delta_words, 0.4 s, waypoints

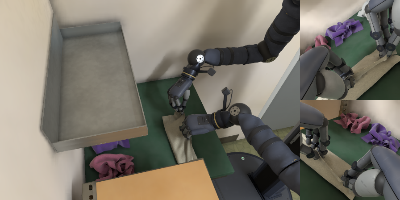R 126 748 570, 11 92 -38, -84 -11 -53, 0, tips 15 44 124, 23 48 125, 7 45 124, -13 47 122, -28 49 109. L 146 753 483, -19 97 17, 98 20 -1, 0, tips 13 -47 121, 17 -56 126, 4 -52 124, -13 -48 122, -28 -51 110. Camera 818, 0 76 64, 100 1 0

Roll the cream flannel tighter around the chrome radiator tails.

R right 8 down 5 away 1 tipnear 2 tipleft 5t505533481i496481491m498494496r500501500l501500500 L right 11 down 2 away 1 tipleft 5t505476487i503520491m501507496r500499500l500500500
